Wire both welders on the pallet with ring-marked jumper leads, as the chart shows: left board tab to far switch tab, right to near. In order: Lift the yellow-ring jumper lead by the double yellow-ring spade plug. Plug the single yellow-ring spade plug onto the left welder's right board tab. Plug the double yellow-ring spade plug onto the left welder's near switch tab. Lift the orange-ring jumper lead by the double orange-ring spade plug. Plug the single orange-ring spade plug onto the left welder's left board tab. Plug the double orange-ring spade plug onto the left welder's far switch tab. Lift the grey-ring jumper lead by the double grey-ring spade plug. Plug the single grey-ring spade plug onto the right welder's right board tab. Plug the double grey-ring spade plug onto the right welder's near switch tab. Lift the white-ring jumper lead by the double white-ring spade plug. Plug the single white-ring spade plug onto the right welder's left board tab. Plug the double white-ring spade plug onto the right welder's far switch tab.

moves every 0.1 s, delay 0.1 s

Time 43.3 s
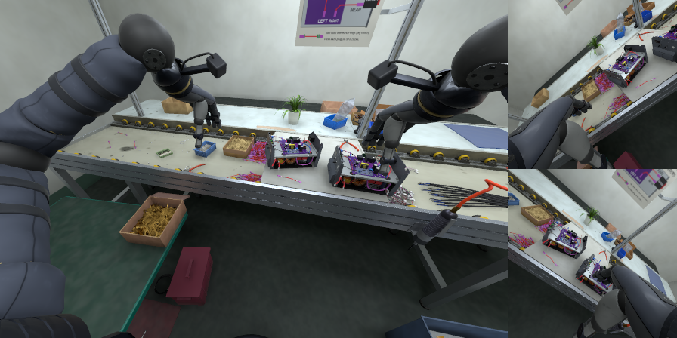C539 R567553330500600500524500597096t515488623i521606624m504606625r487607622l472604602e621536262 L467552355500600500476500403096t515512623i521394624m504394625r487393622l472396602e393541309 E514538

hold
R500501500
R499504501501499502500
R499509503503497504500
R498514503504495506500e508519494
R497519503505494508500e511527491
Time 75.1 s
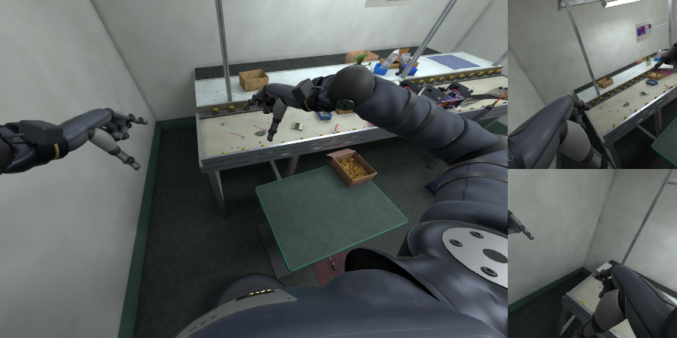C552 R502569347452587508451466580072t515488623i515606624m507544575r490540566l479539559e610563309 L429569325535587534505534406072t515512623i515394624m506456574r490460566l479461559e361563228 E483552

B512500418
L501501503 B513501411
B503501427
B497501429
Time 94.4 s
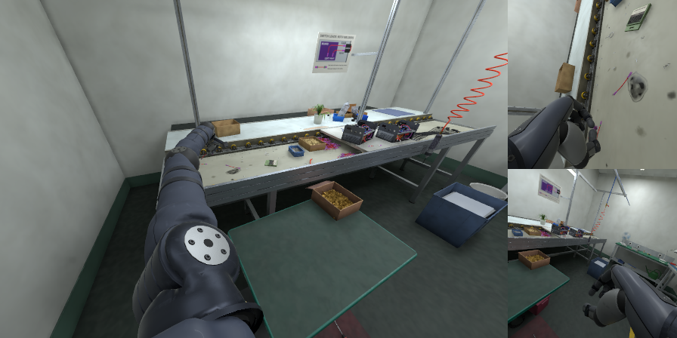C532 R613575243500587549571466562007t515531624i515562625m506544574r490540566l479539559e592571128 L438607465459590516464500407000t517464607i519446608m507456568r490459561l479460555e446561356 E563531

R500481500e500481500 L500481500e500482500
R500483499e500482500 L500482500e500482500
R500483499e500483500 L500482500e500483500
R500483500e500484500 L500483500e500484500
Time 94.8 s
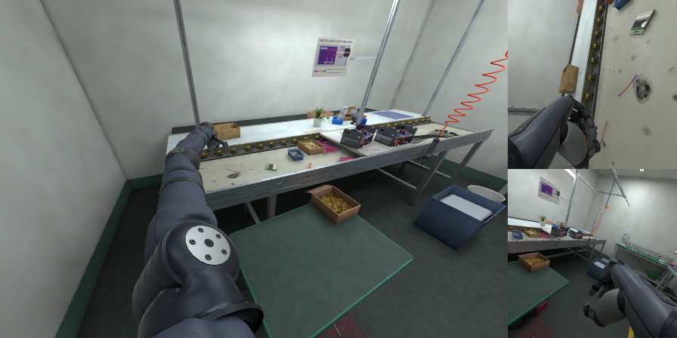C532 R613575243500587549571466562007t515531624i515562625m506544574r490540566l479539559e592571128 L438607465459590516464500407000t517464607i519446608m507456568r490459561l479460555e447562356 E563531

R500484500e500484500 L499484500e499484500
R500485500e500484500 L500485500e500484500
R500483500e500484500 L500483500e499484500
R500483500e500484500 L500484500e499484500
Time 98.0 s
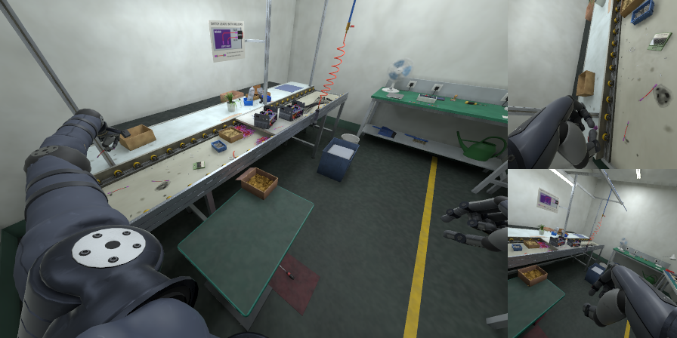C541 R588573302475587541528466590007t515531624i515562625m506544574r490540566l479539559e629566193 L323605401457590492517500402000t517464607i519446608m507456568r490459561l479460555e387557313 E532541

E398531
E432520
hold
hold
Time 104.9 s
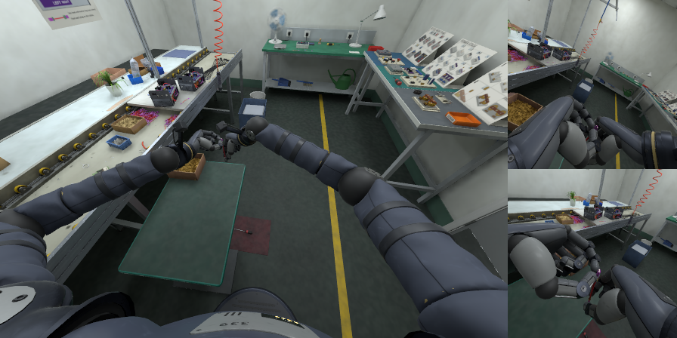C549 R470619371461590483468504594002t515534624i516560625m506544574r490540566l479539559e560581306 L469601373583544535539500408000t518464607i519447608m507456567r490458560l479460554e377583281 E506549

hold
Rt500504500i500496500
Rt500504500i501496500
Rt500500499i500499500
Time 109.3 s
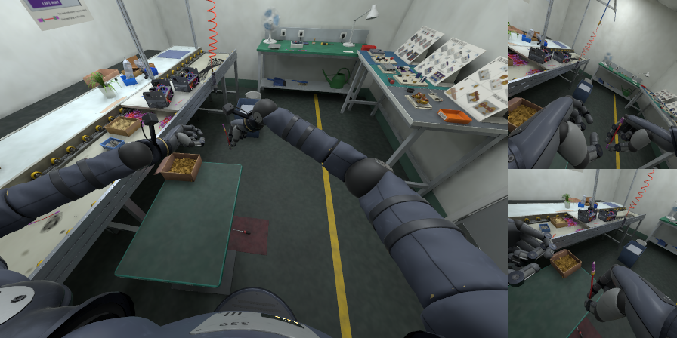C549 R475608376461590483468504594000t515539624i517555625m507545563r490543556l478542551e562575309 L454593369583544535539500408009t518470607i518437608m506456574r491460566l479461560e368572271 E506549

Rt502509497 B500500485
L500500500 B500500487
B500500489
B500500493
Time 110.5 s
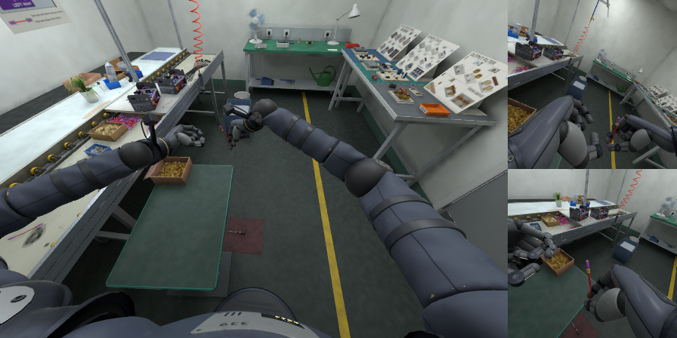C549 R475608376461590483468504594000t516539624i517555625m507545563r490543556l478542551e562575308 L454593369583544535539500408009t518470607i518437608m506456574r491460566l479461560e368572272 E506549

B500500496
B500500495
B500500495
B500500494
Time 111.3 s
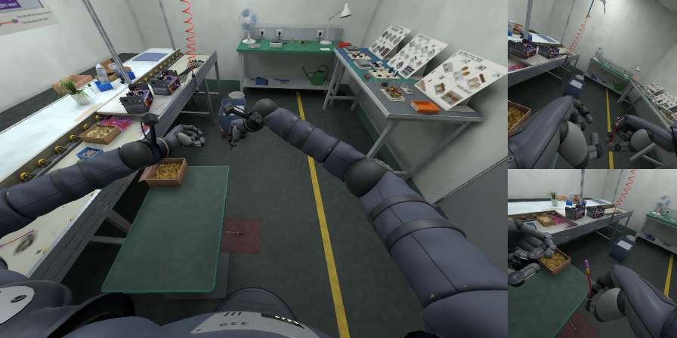C549 R475608376461590483468504594000t516539624i517555625m507545563r490543556l478542551e562575308 L454593369583544535539500408009t518470607i518437608m506456574r491460566l479461560e368572272 E506549

B500500493
B500500492
B500500491
B500500491
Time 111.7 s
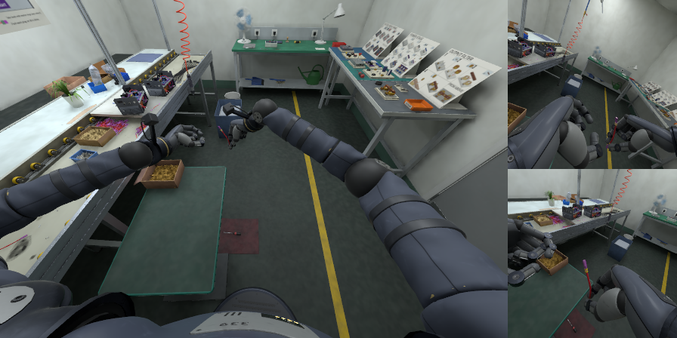C549 R475608376461590483468504594000t516539624i517555625m507545563r490543556l478542551e562575308 L454593369583544535539500408009t518470607i518437608m506456574r491460566l479461560e368572271 E506549

B500500492
B500500492
B500500491
B500500491
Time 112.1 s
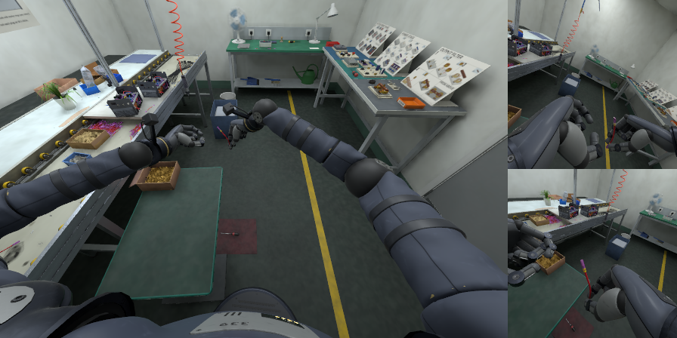C549 R475608376461590483468504594000t516539624i517555625m507545563r490543556l478542551e562575308 L454593369583544535539500408009t518470607i518437608m506456574r491460566l479461560e368572271 E506549

B500500491
B500500491
B500500491
B500500491
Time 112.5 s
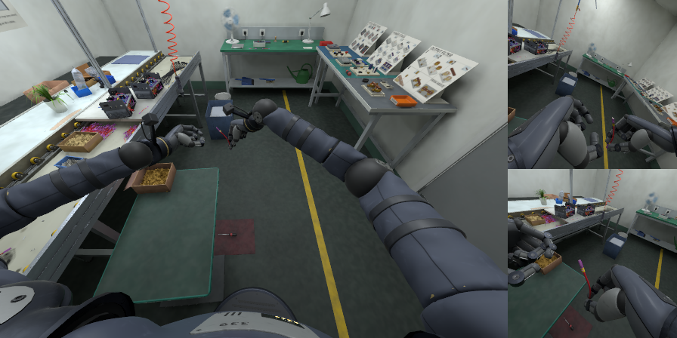C549 R475608376461590483468504594000t516539624i517555625m507545563r490543556l478542551e562575308 L454593369583544535539500408009t518470607i518437608m506456574r491460566l479461560e368572271 E506549

B500500492
B500500492
B500500492
B500500492
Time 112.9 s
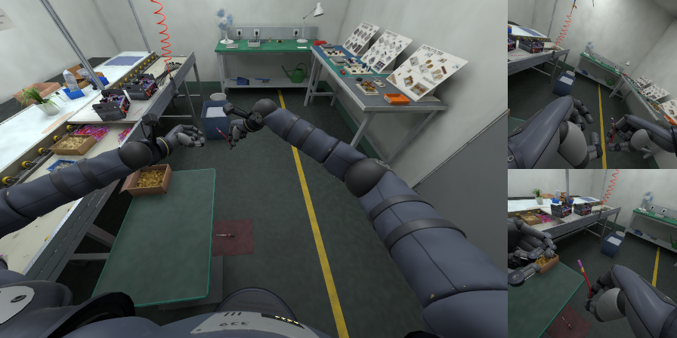C549 R475608376461590483468504594000t516539624i517555625m507545563r490543556l478542551e562575308 L454593369583544535539500408009t518470607i518437608m506456574r491460566l479461560e368572271 E506549

B500500493
B500500493
B500500493
B500500493
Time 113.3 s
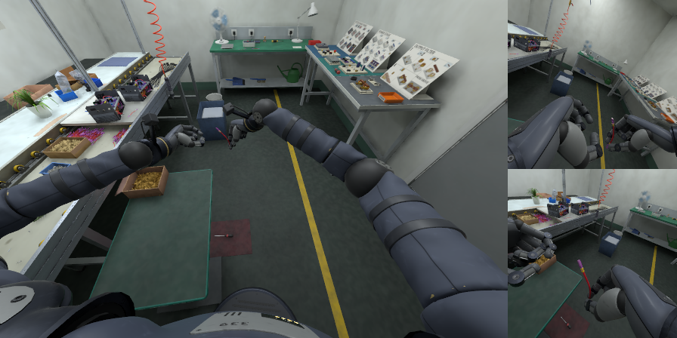C549 R475608376461590483468504594000t516539624i517555625m507545563r490543556l478542551e562575308 L454593369583544535539500408009t518470607i518437608m506456574r491460566l479461560e368572272 E506549

B500500494
B500500495
B500500495
B500500495
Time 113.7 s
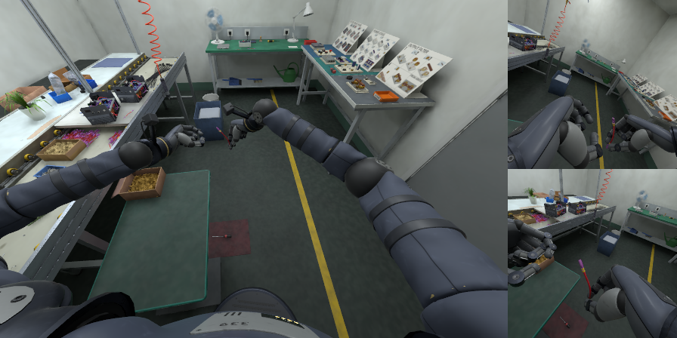C549 R475608376461590483468504594000t516539624i517555625m507545563r490543556l478542551e562575308 L454593369583544535539500408009t518470607i518437608m506456574r491460566l479461560e368572272 E506549

B500500496
B500500497
B500500497
hold
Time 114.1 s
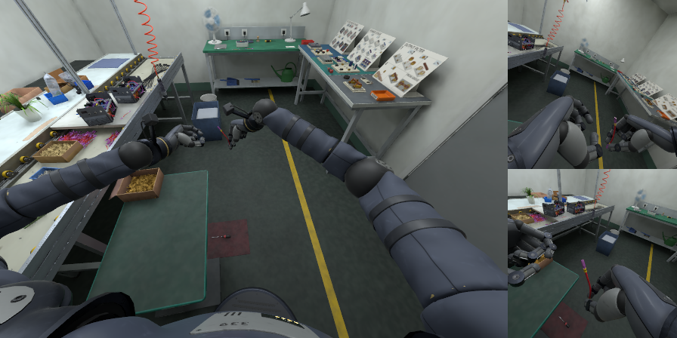C549 R475608376461590483468504594000t516539624i517555625m507545563r490543556l478542551e562575308 L454593369583544535539500408009t518470607i518437608m506456574r491460566l479461560e368572272 E506549

B500500498
hold
hold
B500500498
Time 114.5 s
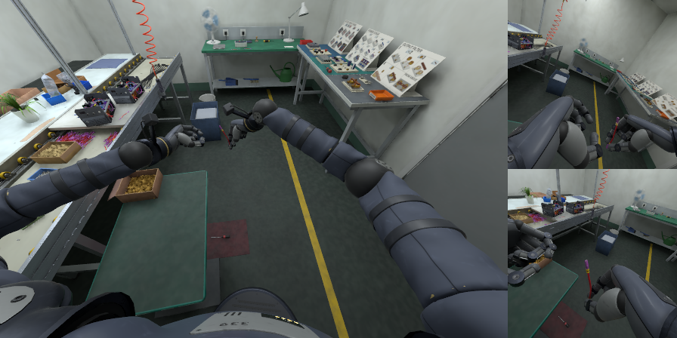C549 R475608376461590483468504594000t516539624i517555625m507545563r490543556l478542551e562575308 L454593369583544535539500408009t518470607i518437608m506456574r491460566l479461560e368572272 E506549

B500500494
B500500489
B500500487
B500500488
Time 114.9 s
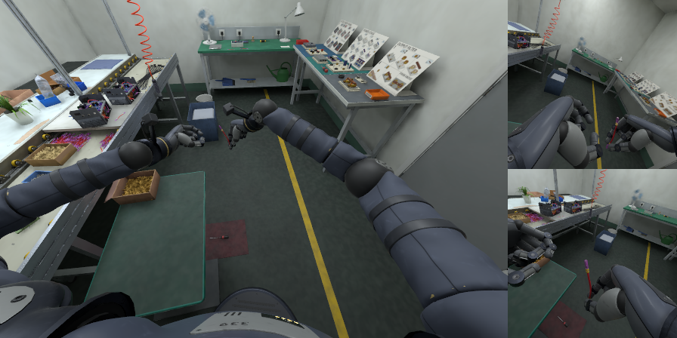C549 R475608376461591483468504594000t516539624i517555625m507545563r490543556l478542551e563575308 L455593369583544535539500408009t518470607i518437608m506456574r491460566l479461560e368572272 E506549

B500500491
hold
B500500499
B500500499
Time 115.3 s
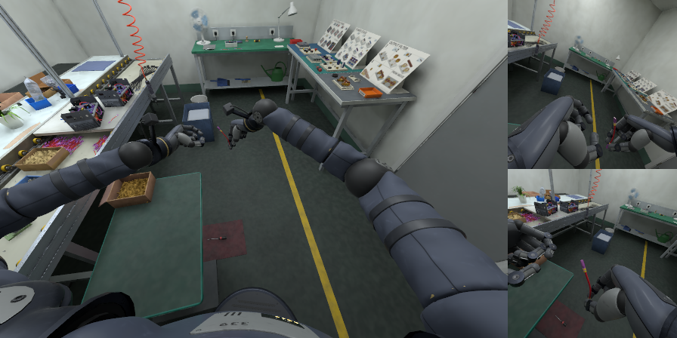C549 R475608376461590483468504594000t516539624i517555625m507545563r490543556l478542551e562575308 L454593369583544535539500408009t518470607i518437608m506456574r491460566l479461560e368572272 E506549

hold
B500500498
B500500497
B500500497
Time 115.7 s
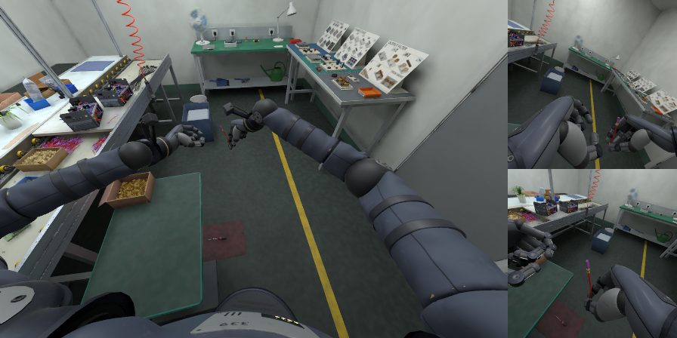C549 R475608376461590483468504594000t516539624i517555625m507545563r490543556l478542551e562575308 L454593369583544535539500408009t518470607i518437608m506456574r491460566l479461560e368572272 E506549

B500500496
B500500496
Rt501508497i502490496 B500500495
B500500495
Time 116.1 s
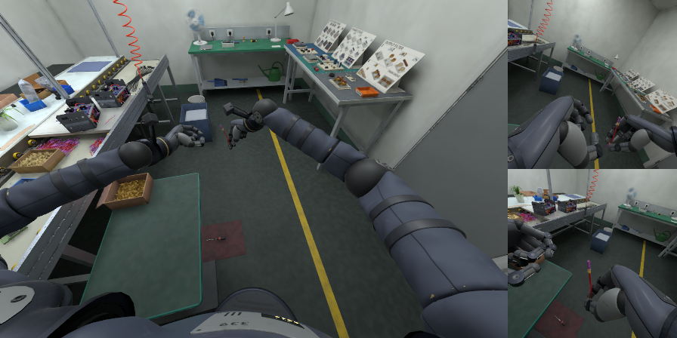C549 R475608376461590483468504594000t516539624i517555625m507545563r490543556l478542551e562575308 L454593369583544535539500408009t518470607i518437608m506456574r491460566l479461560e368572272 E506549

B500500494
B500500494
B500500493
B500500493
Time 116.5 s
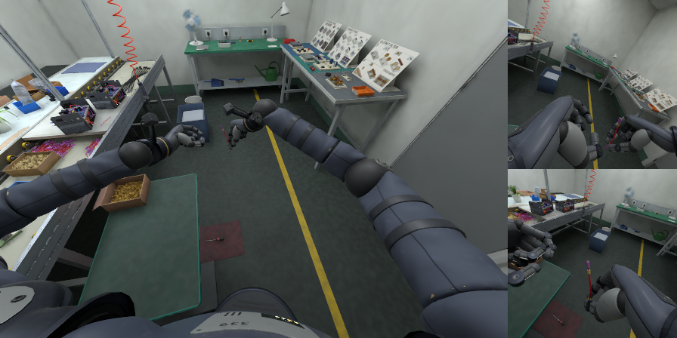C549 R475608376461590483468504594000t516538624i517555625m507545563r490543556l478542551e562575308 L454593369583544535539500408009t518470607i518437608m506456574r491460566l479461560e368572272 E506549

B500500492
B500500492
B500500492
B500500492
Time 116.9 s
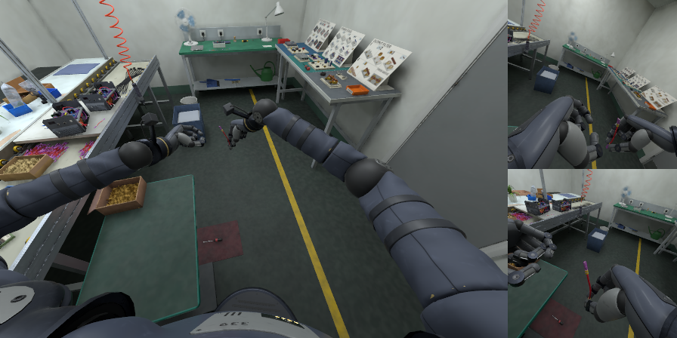C549 R475608376461590483468504594000t516538624i517555625m507545563r490543556l478542551e562575308 L454593369583544535539500408009t518470607i518437608m506456574r491460566l479461560e368572272 E506549

B500500492
B500500492
B500500491
B500500491
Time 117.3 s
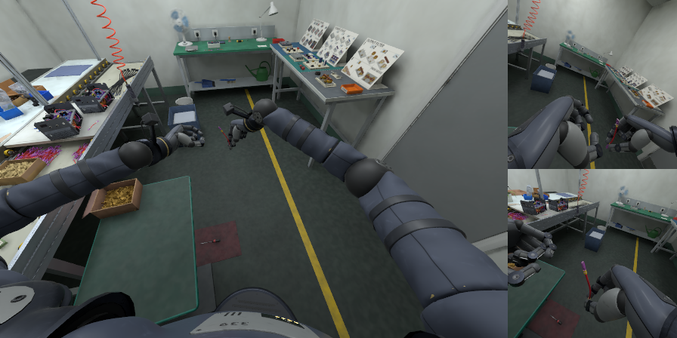C549 R475608376461590483468504594000t516538624i517555625m507545563r490543556l478542551e562575308 L454593369583544535539500408009t518470607i518437608m506456574r491460566l479461560e368572271 E506549

B500500491
B500500491
B500500491
Rt502510497 B500500491
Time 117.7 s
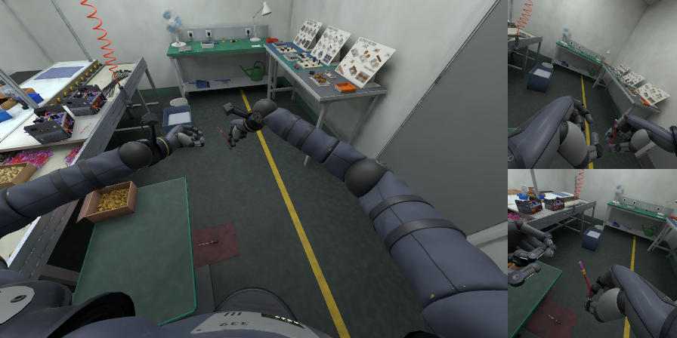C549 R475608376461590483468504594000t516538624i517555625m507545563r490543556l478542551e562575308 L454593369583544535539500408009t518470607i518437608m506456574r491460566l479461560e368572271 E506549

B500500491
B500500492
B500500492
B500500492
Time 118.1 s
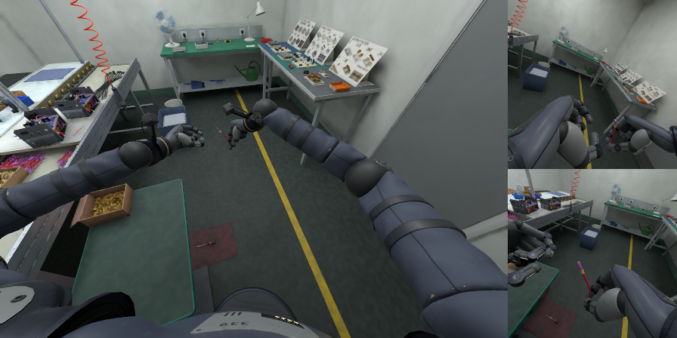C549 R475608376461590483468504594000t516539624i517555625m507545563r490543556l478542551e562575308 L454593369583544535539500408009t518470607i518437608m506456574r491460566l479461560e368572272 E506549

B500500492
B500500493
B500500493
B500500493
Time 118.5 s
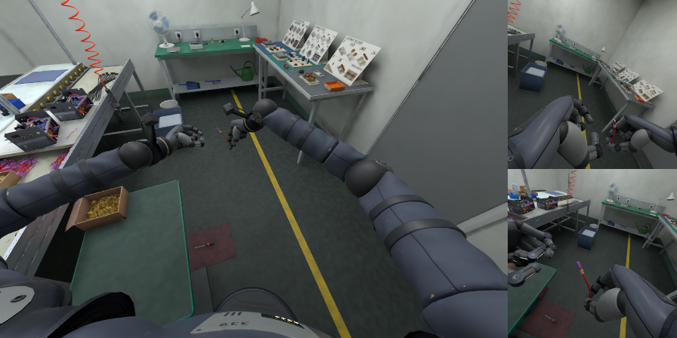C549 R475608376461590483468504594000t516539624i517555625m507545563r490543556l478542551e562575308 L454593369583544535539500408009t518470607i518437608m506456574r491460566l479461560e368572272 E506549

B500500493
B500500494
B500500495
B500500495
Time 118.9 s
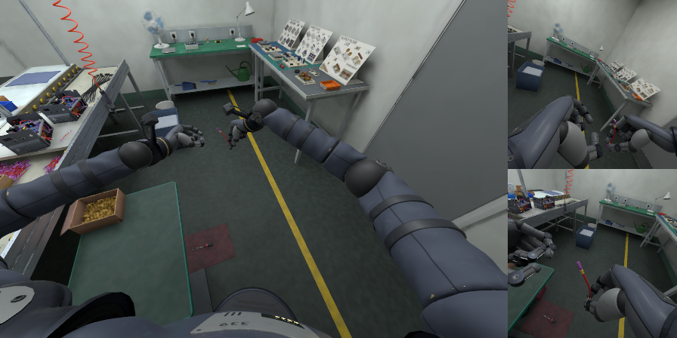C549 R475608376461590483468504594000t516539624i517555625m507545563r490543556l478542551e562575308 L454593369583544535539500408009t518470607i518437608m506456574r491460566l479461560e368572272 E506549

B500500495
B500500496
B500500497
B500500497
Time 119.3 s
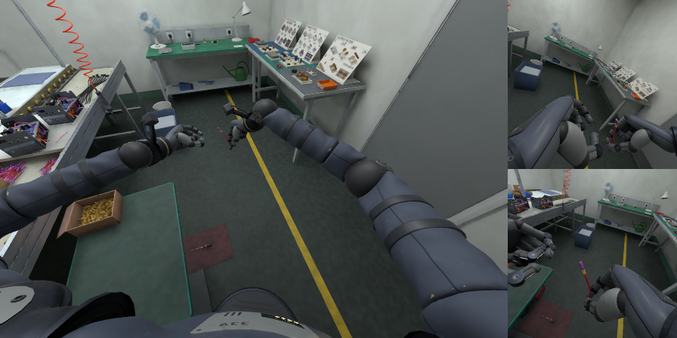C549 R475608376461590483468504594000t516539624i517555625m507545563r490543556l478542551e562575308 L454593369583544535539500408009t518470607i518437608m506456574r491460566l479461560e368572272 E506549

hold
B500500499
hold
B500500499
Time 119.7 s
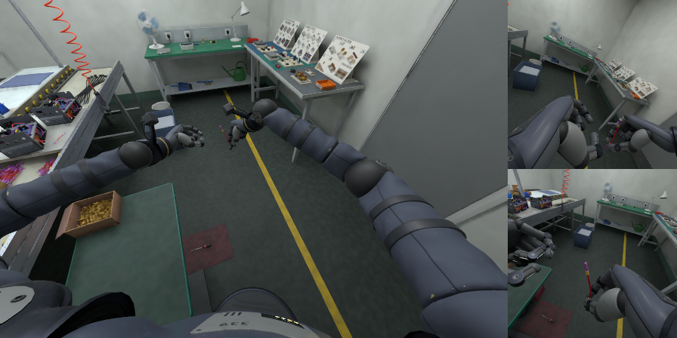C549 R475608376461590483468504594000t516539624i517555625m507545563r490543556l478542551e562575308 L454593369583544535539500408009t518470607i518437608m506456574r491460566l479461560e368572272 E506549

B500500497
B500500493
B500500489
B500500487
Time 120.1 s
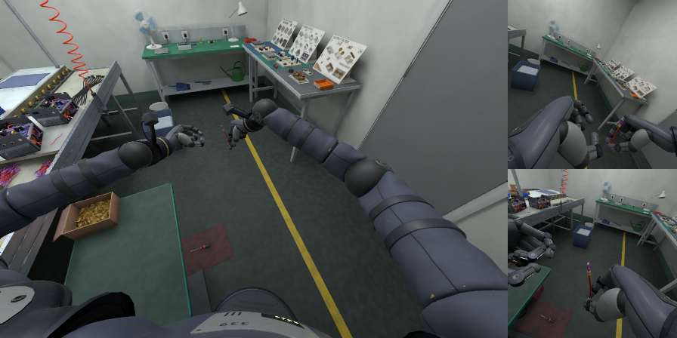C549 R475608376461591483468504594000t516539624i517555625m507545563r490543556l478542551e562575308 L454593369583544535539500408009t518470607i518437608m506456574r491460566l479461560e368572271 E506549

B500500487
B500500490
B500500495
hold
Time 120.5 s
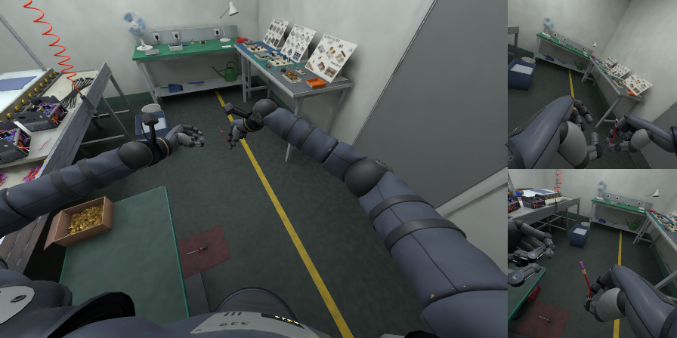C549 R475608376461590483468504594000t516539624i517555625m507545563r490543556l478542551e562575308 L454593369583544535539500408009t518470607i518437608m506456574r491460566l479461560e368572272 E506549

B500500499
hold
B500500498
B500500498
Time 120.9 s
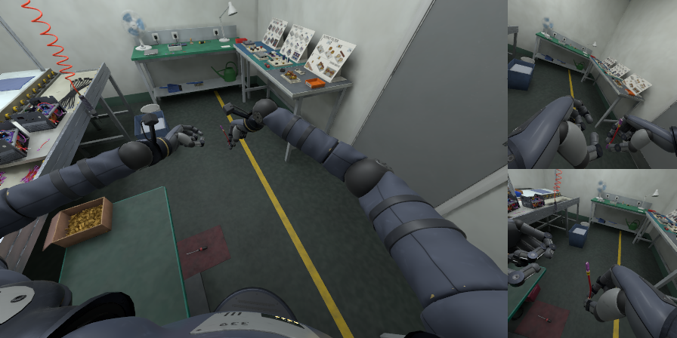C549 R475608376461590483468504594000t516539624i517555625m507545563r490543556l478542551e562576308 L454593369583544535539500408009t518470607i518437608m506456574r491460566l479461560e368572272 E506549

B500500497
B500500496
B500500496
B500500495
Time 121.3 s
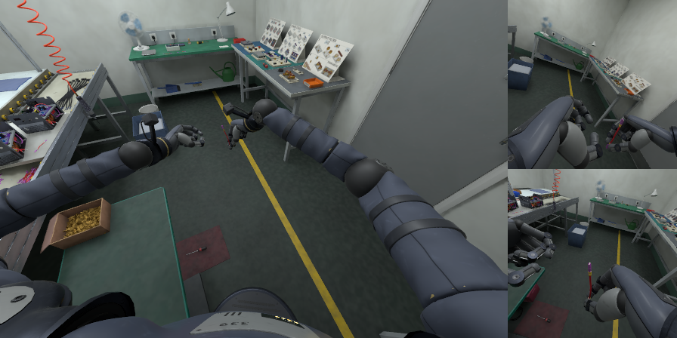C549 R475608376461590483468504594000t516539624i517555625m507545563r490543556l478542551e562575308 L454593369583544535539500408009t518470607i518437608m506456574r491460566l479461560e368572272 E506549

B500500495
B500500494
B500500494
Rt503510497i500491497 B500500493
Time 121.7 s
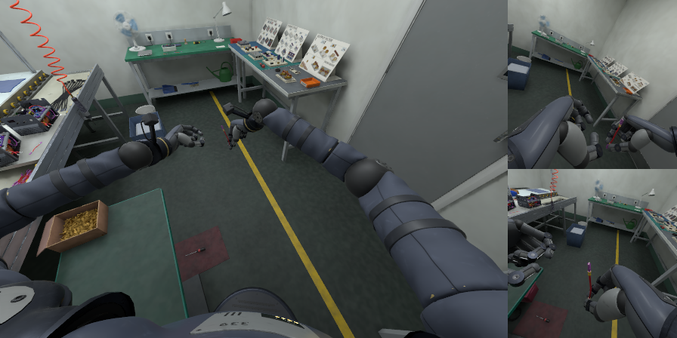C549 R475608376461590483468504594000t516539624i517555625m507545563r490543556l478542551e562575308 L454593369583544535539500408009t518470607i518437608m506456574r491460566l479461560e368572272 E506549

B500500493
B500500493
B500500493
Rt500508497 B500500492
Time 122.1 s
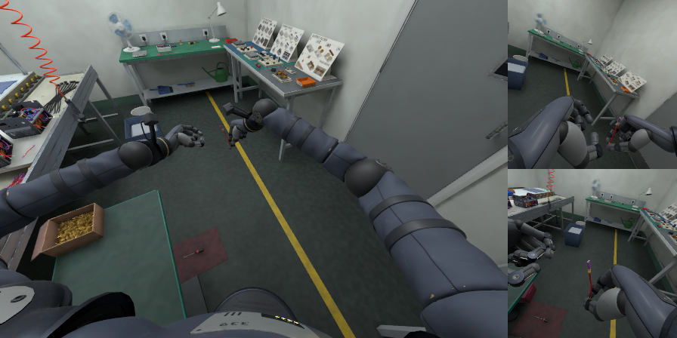C549 R475608376461590483468504594000t518539624i516556625m507545563r490543556l478542551e562575308 L454593369583544535539500408009t518470607i518437608m506456574r491460566l479461560e368572272 E506549

B500500492
B500500492
B500500491
B500500491
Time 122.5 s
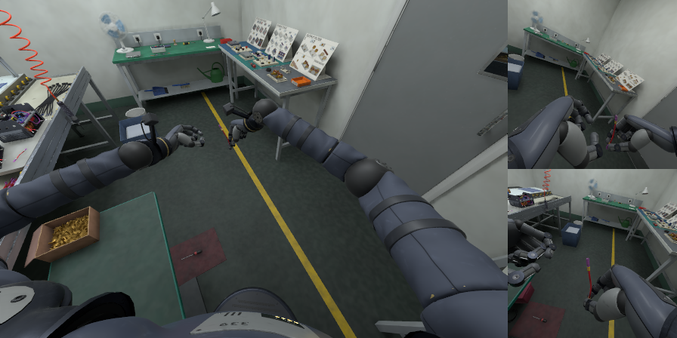C549 R475608376461590483468504594000t518539624i516555625m507545563r490543556l478542551e562575308 L454593369583544535539500408009t518470607i518437608m506456574r491460566l479461560e368572271 E506549

B500500491
B500500491
B500500491
B500500491
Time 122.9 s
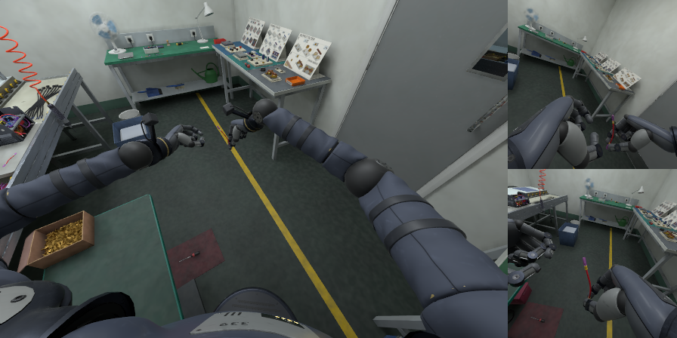C549 R475608376461590483468504594000t518539624i516555625m507545563r490543556l478542551e562575308 L454593369583544535539500408009t518470607i518437608m506456574r491460566l479461560e368572272 E506549

Rt499509497i502490496 B500500491
B500500492
B500500492
B500500492
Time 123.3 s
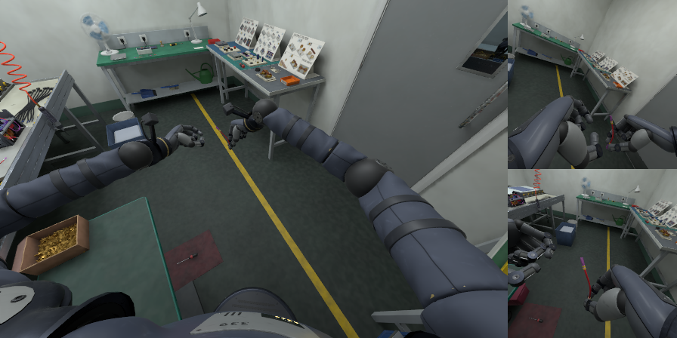C549 R475608376461590483468504594000t516539624i517555625m507545563r490543556l478542551e562575308 L454593369583544535539500408009t518470607i518437608m506456574r491460566l479461560e368572272 E506549

B500500492
B500500492
B500500492
B500500492
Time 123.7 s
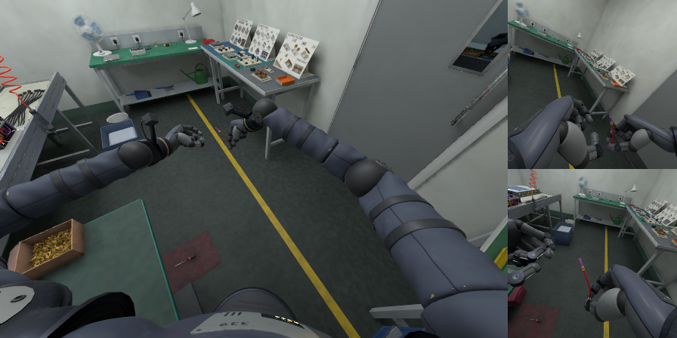C549 R475608376461590483468504594000t516539624i517555625m507545563r490543556l478542551e562575308 L454593369583544535539500408009t518470607i518437608m506456574r491460566l479461560e368572271 E506549

B500500493
B500500494
B500500494
B500500494
